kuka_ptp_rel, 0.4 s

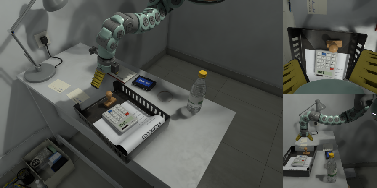R joints 47 21 -29 10 -32 -35 -100, 714 -91 151, 10 -13 -99, -99 -10 -9, 87. Torso joints 599. Camera 1140 427 687, -58 -44 -69, -60 80 0

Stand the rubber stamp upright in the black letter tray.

END
